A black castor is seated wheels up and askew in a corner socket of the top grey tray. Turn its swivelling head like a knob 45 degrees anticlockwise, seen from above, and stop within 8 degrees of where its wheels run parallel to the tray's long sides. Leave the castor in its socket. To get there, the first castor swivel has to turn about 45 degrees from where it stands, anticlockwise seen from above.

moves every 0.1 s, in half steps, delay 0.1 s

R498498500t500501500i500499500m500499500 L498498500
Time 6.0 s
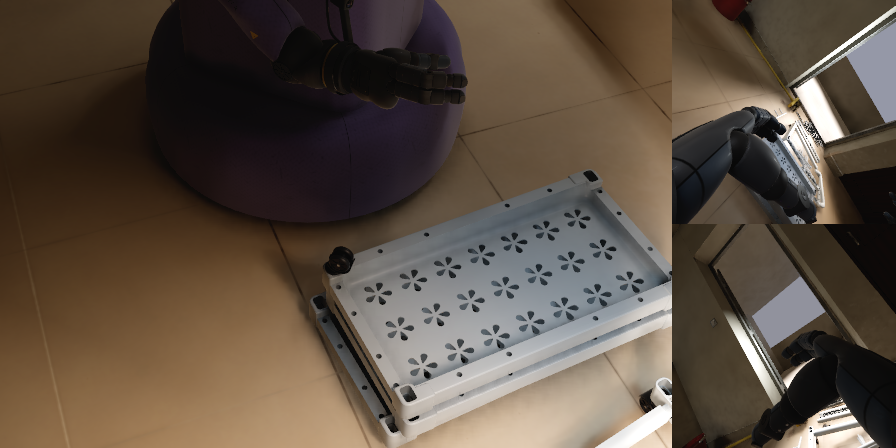C549 R540683467600506501503462407082t517489604i526592607m507592607e453640512 L606694566450508414420459543083t517511604i526408607m507408607e590642671

R491510503501502504500t500511501i500488500m500488500
R479530503507506509500
R467554505512512516500t500508501i500489500m500489500e497496504
R454574507515518523500t500505500i500496500m500496500e497498493
R446584508516520527500t500505501i500498500m500499500e500500502
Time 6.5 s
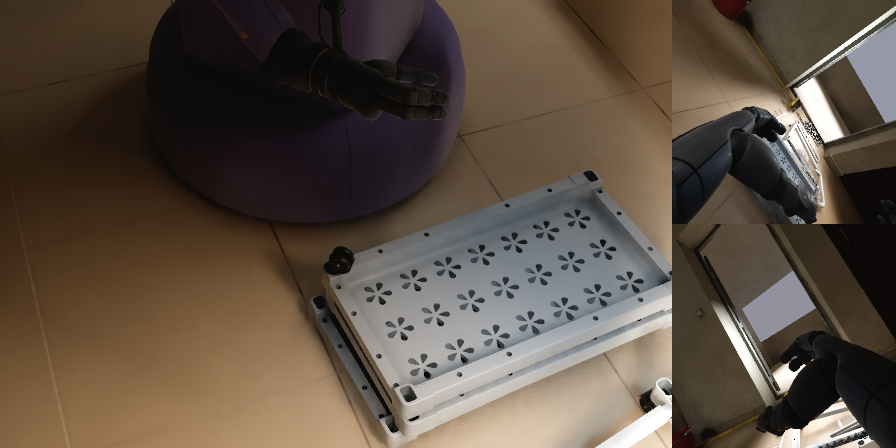C549 R534692467599515495500468405065t517499606i526580607m507580607e453639513 L605694566450508414420458543083t517511604i526408607m507408607e590642671

R446586508518518527500t500513501i500493500m500497500e505504507
R446588508520518527500t500505501i500496500m500498500e508508503
R446588506518520527500t500509500i500492500m500496500e511512498
R448586506518520529500t500494499i500502500m500502500e513516494
R449586504518520529500t500494499i500502500m500502500e516516499 L500496500
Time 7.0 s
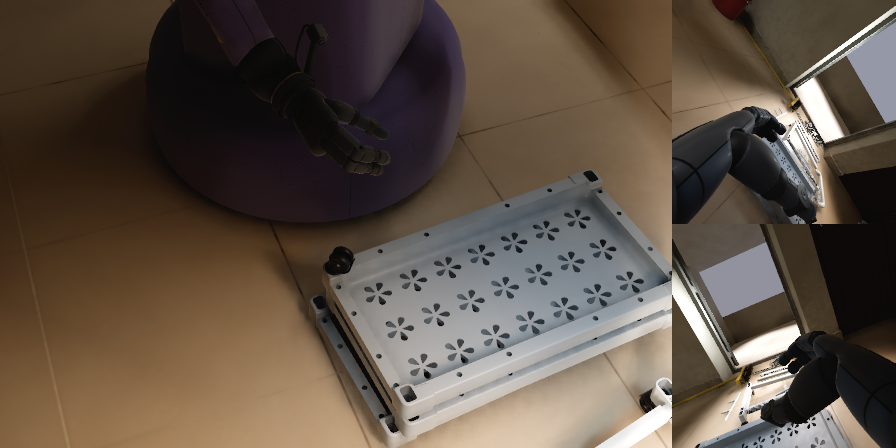C549 R519718469589542483488484402050t517509606i526575607m507575607e454641513 L605695566450508414420458543083t517511604i526408607m507408607e590642671

R449588504518520527500
R448588506518520527500
R448586506518518529500
R448588506520520529500
R457574505517518523500
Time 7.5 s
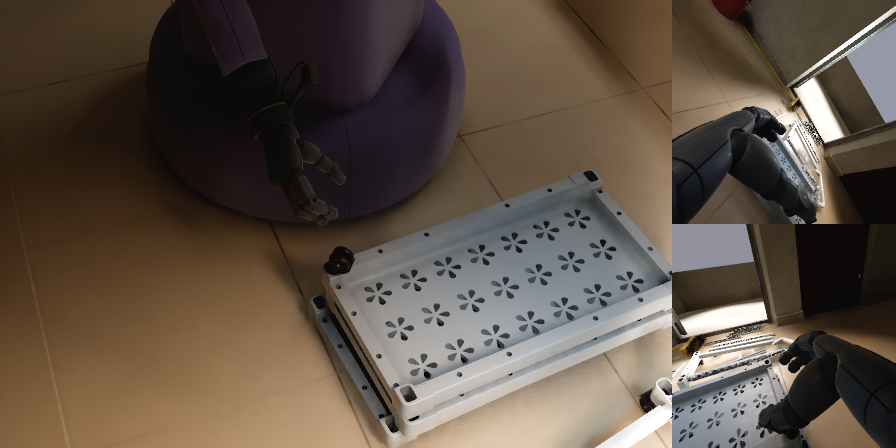C549 R505743471571567478473496404059t517503606i526578607m507578607e461647514 L606694566450508414420458543083t517511604i526408607m507408607e590642671

R469550503512512516500
R482526501507506509500
R494508501501502504500
hold
R500498500
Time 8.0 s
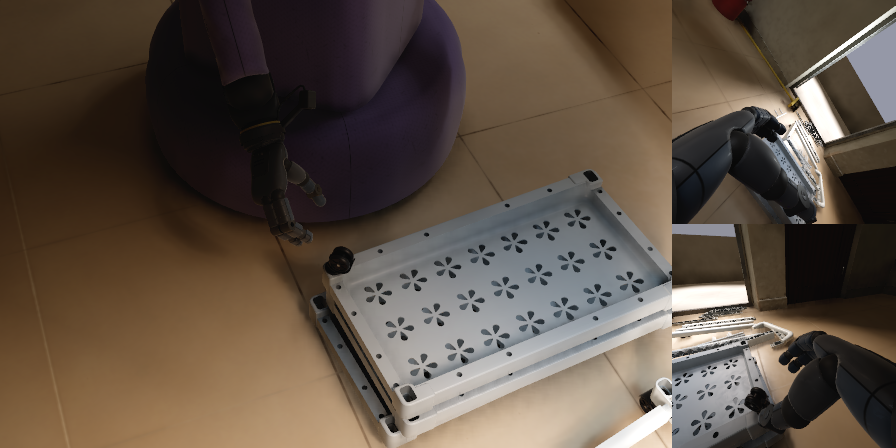C549 R499754472562575478466500406059t517503606i526578607m507578607e468652515 L606694566450508414420458543083t517511604i526408607m507408607e590642671

Rt500502500i500499500m500499500
R505504497502500502500t500511500i500489500m500489500
R511514494503500507500t500505500i500497500m500499500
R518526489504502513500t500505500i500496500m500496500
R524534488505504517500t500504500i500495500m500495500
R526534488507504517500i500495500m500495500
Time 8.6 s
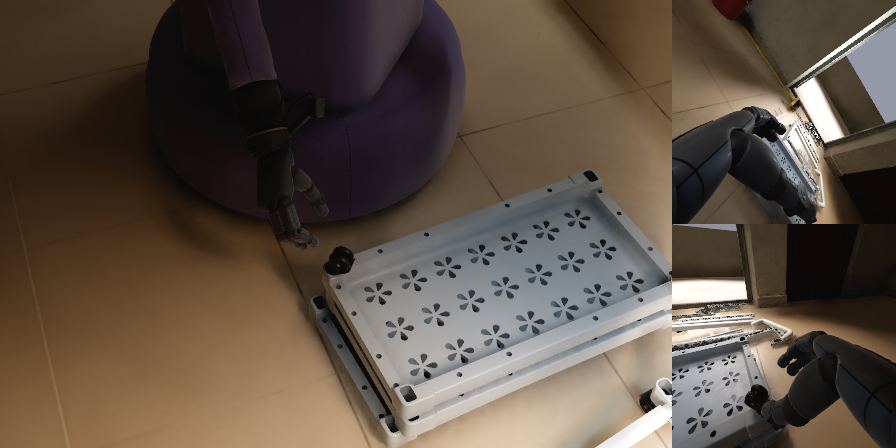C549 R501757470558579479466500406048t517509606i526573607m507573607e471654515 L606694566450508414420458543083t517511604i526408607m507408607e590642671

R526532490507502517500i500495500m500495500
R521528493506502515500t500504500i500495500m500495500
R519524493504502511500
R515518494503502509500t500504500
R511514496503500509500i500497499m500498499
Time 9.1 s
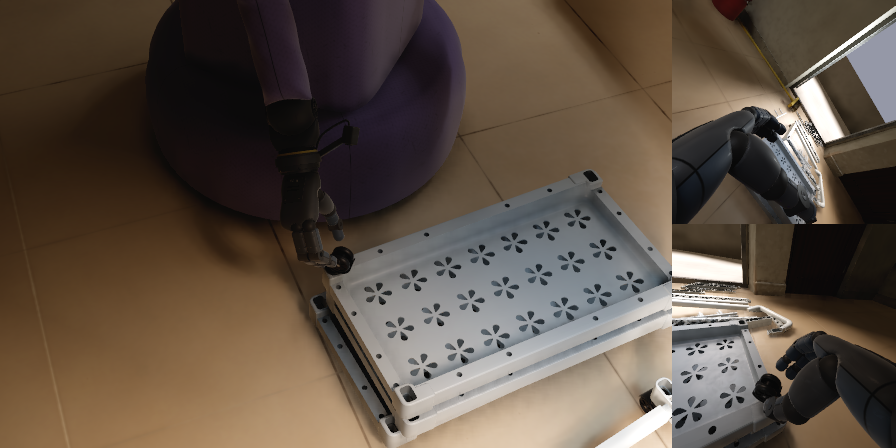C549 R507766468545587483464500407035t517514606i526565607m507565607e482660515 L606694566450508414420458543083t517511604i526408607m507408607e590642671

R509510497503500507500t500507499i500494498m500496499
R504506499t500504500i500494500m500494500
R502502498t500504500
Rt500503500i500496500m500496500
Rt500499500i500501500
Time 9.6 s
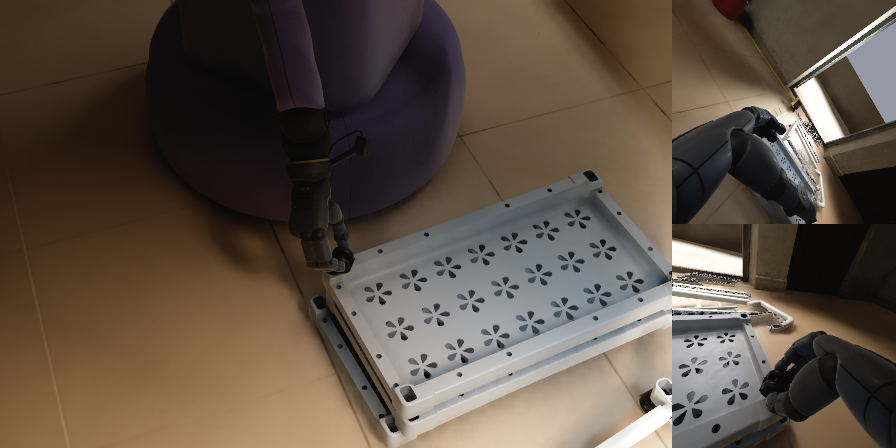C549 R509769467541590484463500407023t517520605i526559607m507559607e486662514 L606694566450508414420458543083t517511604i526408607m507408607e590642671

R500498500t500505499i500497499
Rt501511498i500493498m500497499
Rt501515496i500490496m500495498
hold
Rt501514496i500489496m500494498
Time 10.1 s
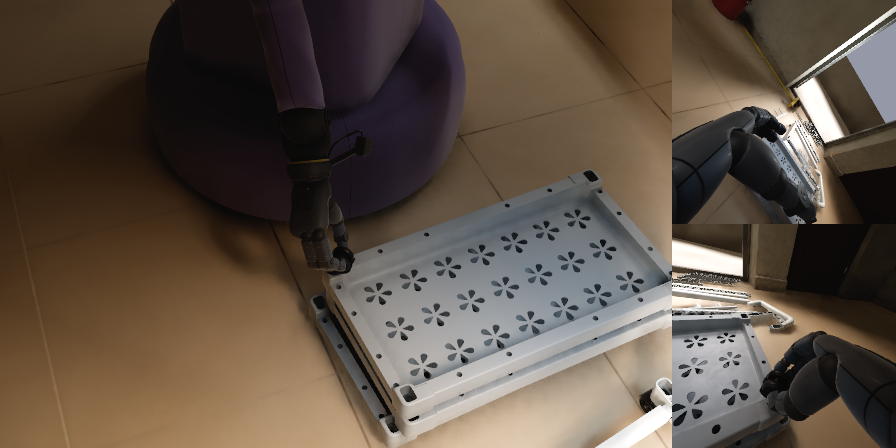C549 R510769467541590484464500407020t517522605i526558606m507558606e486662514 L606694566450508414420458543083t517511604i526408607m507408607e590642671

hold
Rt502514497
hold
hold
R498496500
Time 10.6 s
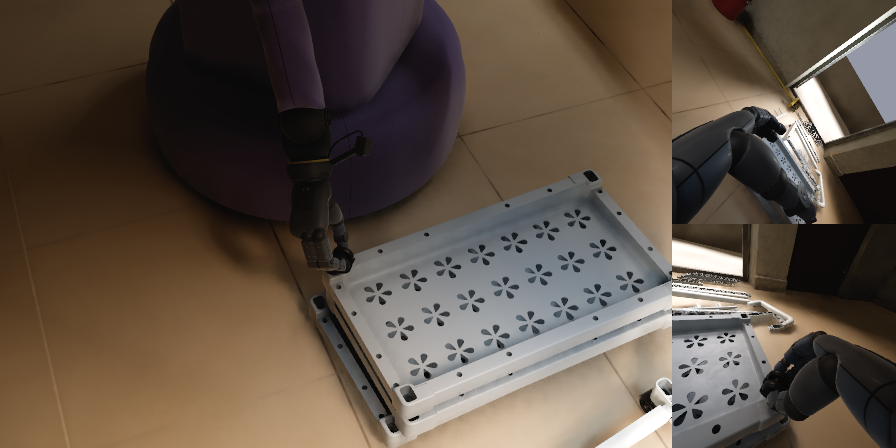C549 R510769467541590484463500407020t517522605i526557606m507557606e486662514 L606694566450508414420458543083t517511604i526408607m507408607e590642671

hold
hold
R500498500
R500498500500494500500
R500496498500484502500
R498496498500474500500
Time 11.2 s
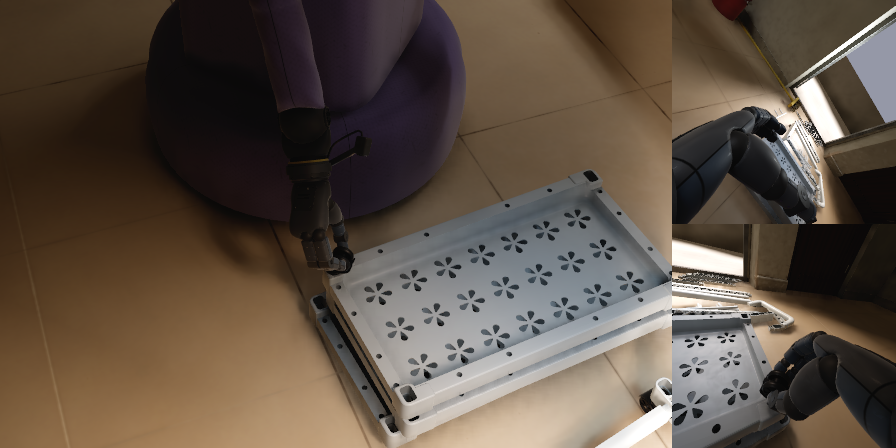C549 R510769467541590485465500406020t517522605i526557606m507557606e486661513 L606694566450508414420458543083t517511604i526408607m507408607e590642671

R500496498500468500500
R498498498500464500500
R500498500500464500500
R500496498500464500500
R500496498500464500500
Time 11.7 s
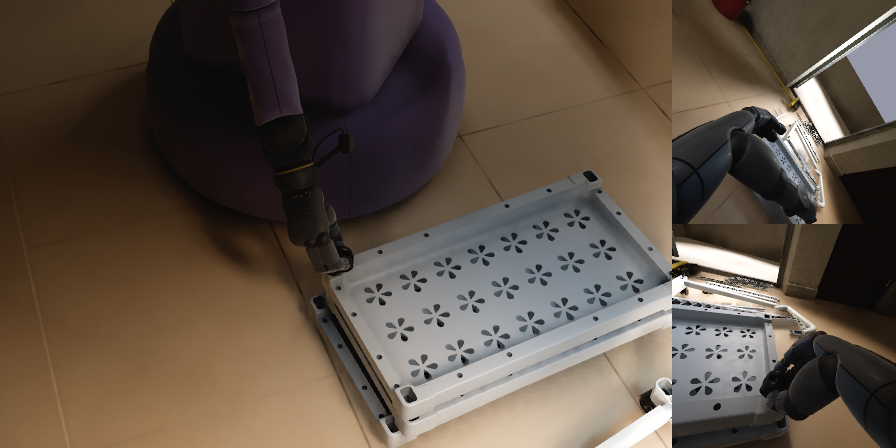C549 R510769467543590498494500400020t517522605i526557606m507557606e481660505 L606694566450508414420458543083t517511604i526408607m507408607e590642671

R500496498500464500500
R500496500500464498500
R498496500500464498500
R498496498500466500500
R498496498500474500500
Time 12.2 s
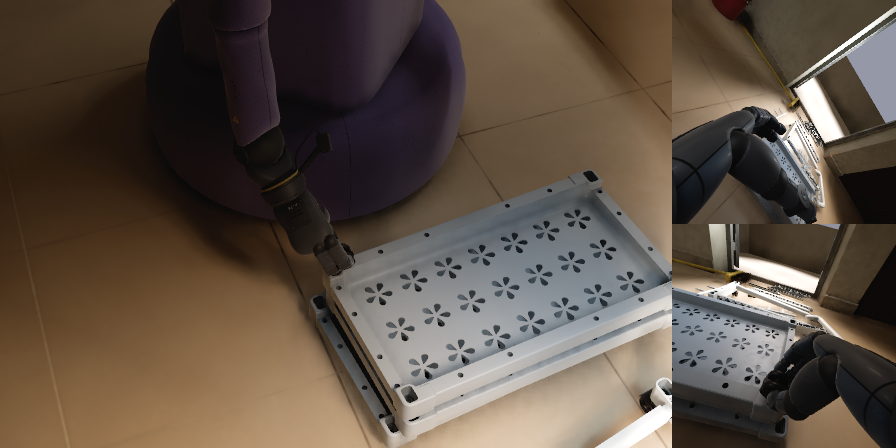C549 R510769468542590512528500404020t517522605i526557606m507557606e481659494 L606694566450508414420458543083t517511604i526408607m507408607e590642671

R498496500500484500500
R500498500500492500500
hold
hold
hold
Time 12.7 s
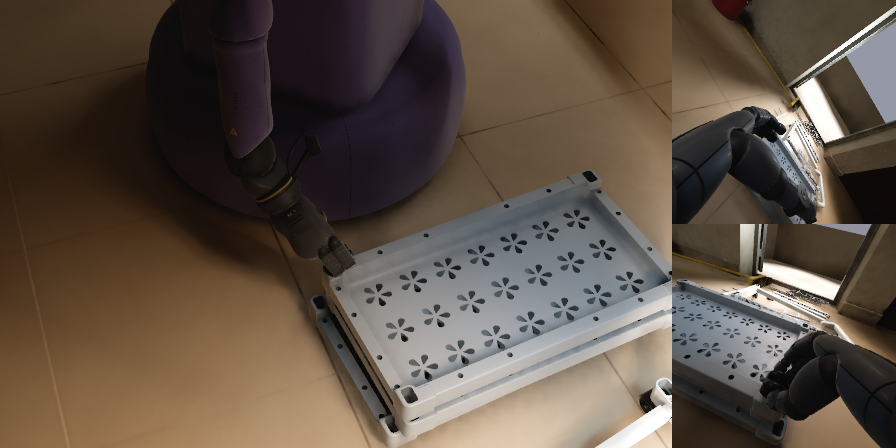C549 R510769468540590518542500409020t517522605i526557606m507557606e483659490 L606694566450508414420458543083t517511604i526408607m507408607e590642671

hold
hold
R500496502
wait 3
Rt501507499i500495499m500497500
Rt499500500i500499500m500499500
Rt500498500i500502500m500502500
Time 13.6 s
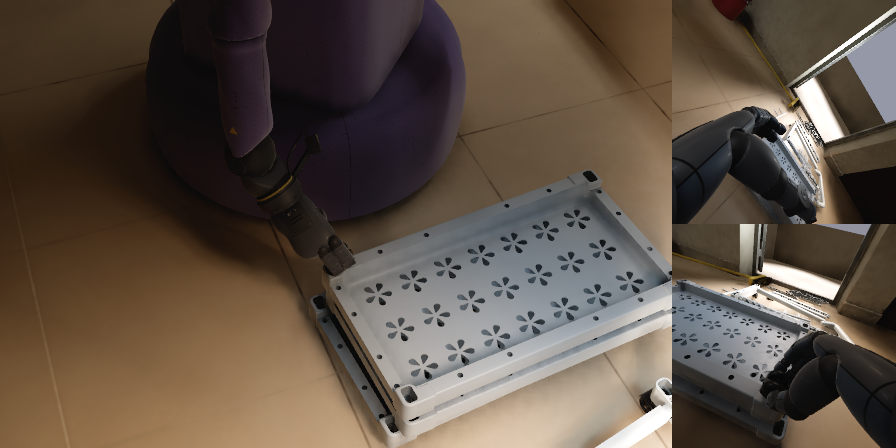C549 R510769468540590518542500409020t517521606i526557606m507557606e482659491 L606694566450508414420458543083t517511604i526408607m507408607e590642671

Rt500496500i500504500m500504500
Rt501492500i500510500m500510500
R500498500t501492500m500509500
Rt500495500
hold
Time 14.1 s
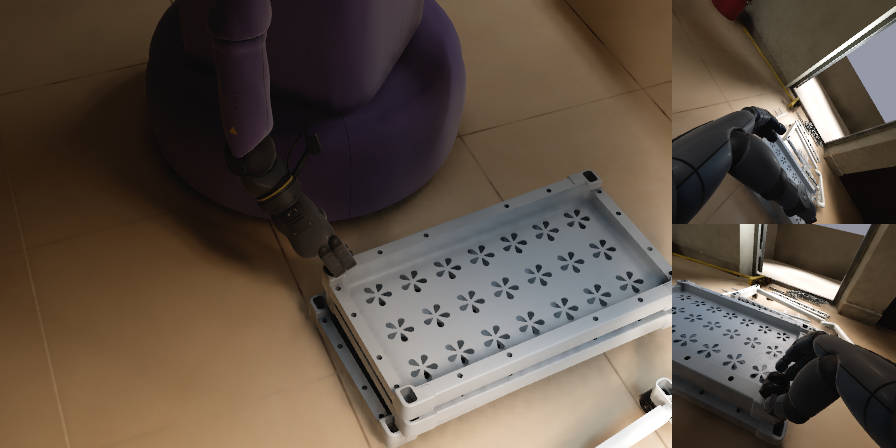C549 R510769468540590518542500409036t517514606i526565607m507565607e482659491 L606694566450508414420458543083t517511604i526408607m507408607e590642671

hold
hold
R498494500t500490500i500510500m500510500
R494488499502500498500
R489478494503500494500
R481466491504500488500
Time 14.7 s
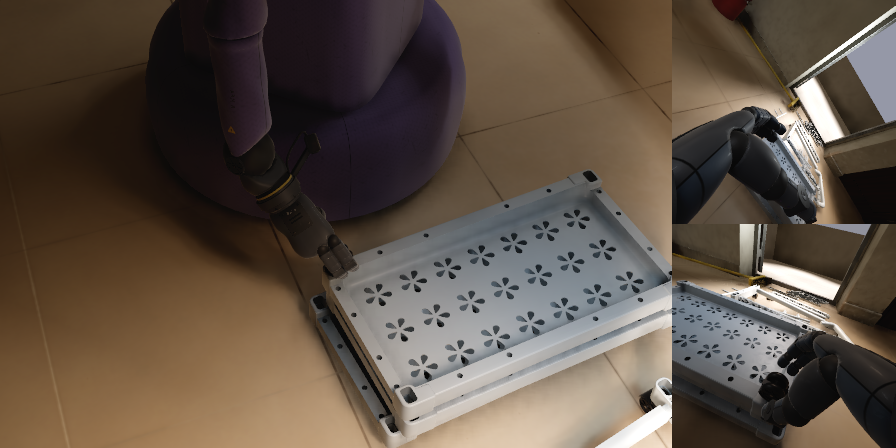C549 R509768468540590519542501409053t516506606i526574607m507574607e480658490 L606694566450508414420458543083t517511604i526408607m507408607e590642671

R470454487506500485500
R462446484509500483500
R455442479509500481500
R449444476509500481500
R455454479507500483500
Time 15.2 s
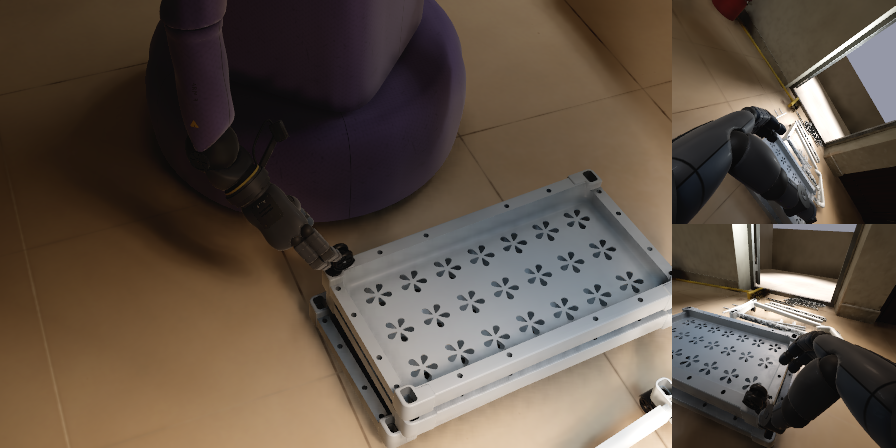C549 R501755464552582524541501409060t517502606i526578607m507578607e468650485 L606694566450508414420458543083t517511604i526408607m507408607e590642671

R468468485504500486500
R481482493503500492500
hold
R498496500
hold
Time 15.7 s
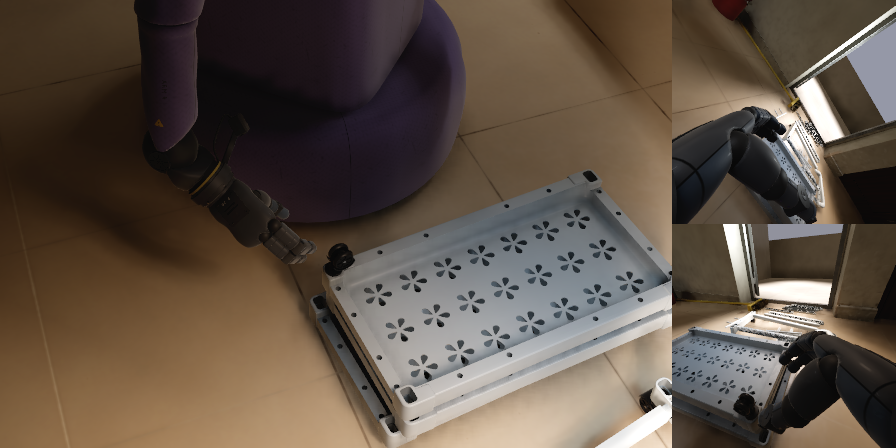C549 R493748460560576527541500409060t517502606i526578607m507578607e465647482 L606694566450508414420458543083t517511604i526408607m507408607e590642671

hold
hold
hold
hold
hold
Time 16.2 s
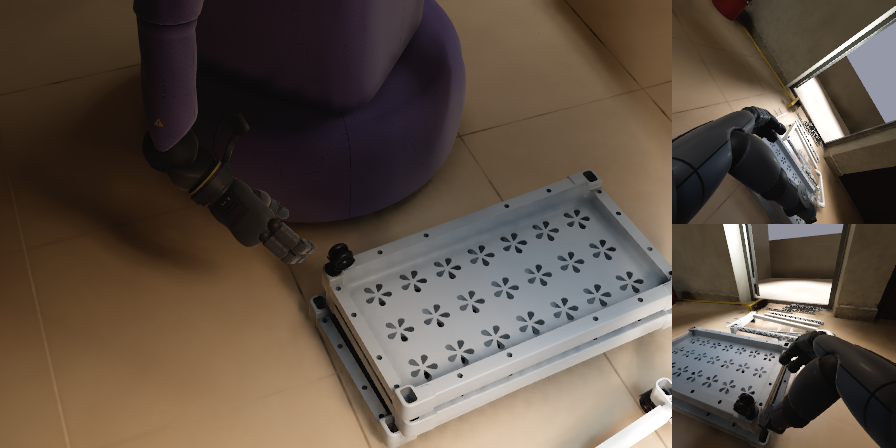C549 R493748460560576527541500409060t517502606i526578607m507578607e465647482 L606694566450508414420458543083t517511604i526408607m507408607e590642671

hold
hold
hold
hold
hold
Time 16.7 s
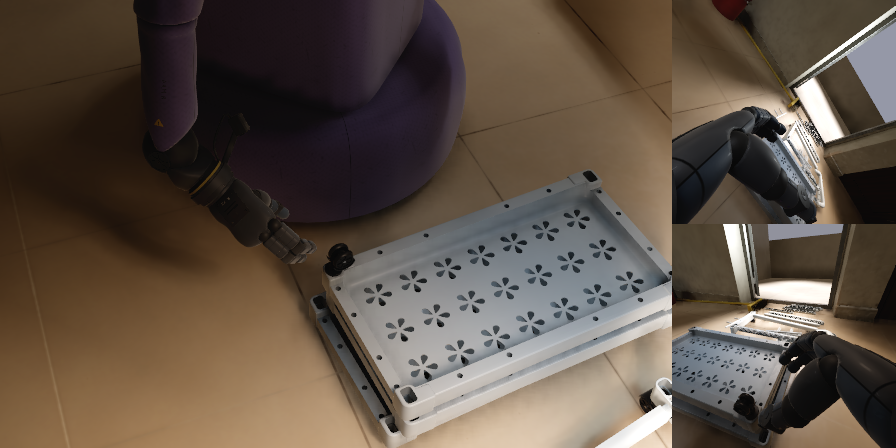C549 R493748460560576527541500409060t517502606i526578607m507578607e465647482 L606694566450508414420458543083t517511604i526408607m507408607e590642671

done
